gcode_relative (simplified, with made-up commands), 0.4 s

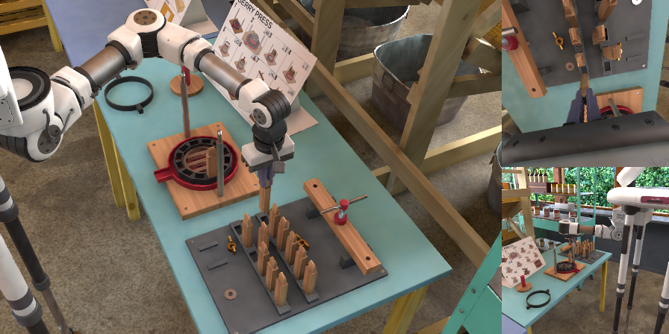R 707 -137 153, 0 0 -100, -100 -3 0, 6. Base. Camera 276 -909 1135, 31 61 -73, 91 -42 3

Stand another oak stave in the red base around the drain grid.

G91 G1 X-4.0 Y84.0 Z32.8 A-0.6 B0.0 C8.6 S0.0
